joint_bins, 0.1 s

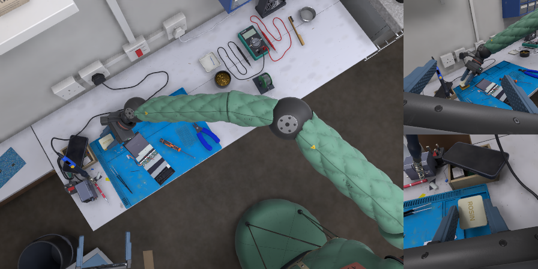R joints 96 -10 -124 50 -2 35 -78, 912 412 793, 0 81 -59, 100 0 0, 43. L joints -4 44 37 132 85 -55 140, 603 493 1032, 86 -50 -7, -48 -76 -43, 110. Torso joints 517. Camera 603 171 1804, 13 -8 -99, -54 -84 -1

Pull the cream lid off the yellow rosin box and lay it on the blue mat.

131 133 127 135 126 127 129 94 128 128 128 128 128 128 128 255 128
